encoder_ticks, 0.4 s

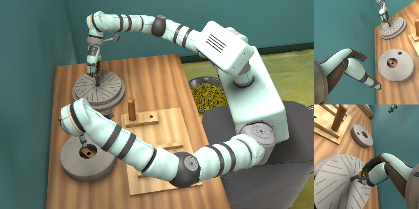R joints 95 65 -45 72 136 -97 -8, 661 -226 118, 2 0 -100, 39 92 1, 21, tips 12 20 104, 18 53 105, 4 55 105. L joints 123 58 -62 53 141 -103 7, 685 198 256, 0 0 -100, -60 80 0, 80, tips 13 7 104, 18 -86 105, 3 -85 105. Torso joints 80. Base. Camera 501 785 1012, -6 -67 -74, -100 9 0
3135,2788,1533,2872,3592,949,1958,21,12,20,104,18,53,105,4,55,105,3450,2713,1342,2651,3652,875,2131,80,13,7,104,18,-86,105,3,-85,105,80,0,0,2048

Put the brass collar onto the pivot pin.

3115,2793,1538,2895,3574,973,1951,6,12,28,103,17,49,104,4,50,103,3450,2713,1342,2651,3652,875,2131,80,13,6,104,18,-86,105,3,-85,105,80,0,0,2048
